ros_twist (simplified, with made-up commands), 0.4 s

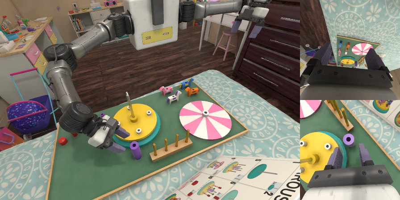R 645 -387 116, 34 58 -74, 87 -50 0, 47. L 419 321 290, 1 -24 -97, 100 4 0, 94. Base. Camera 926 -345 542, -70 20 -68, 36 93 -9

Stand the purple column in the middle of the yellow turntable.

right_twist: {linear: {x: 0.032, y: 0.061, z: -0.035}, angular: {x: -0.02, y: 0.00, z: 0.02}}
right_gripper: {position: 0.047}
left_twist: {linear: {x: 0.000, y: 0.000, z: 0.000}, angular: {x: 0.00, y: 0.00, z: 0.00}}
left_gripper: {position: 0.094}
cmd_vel: {linear: {x: 0.000, y: 0.000}, angular: {z: 0.000}}
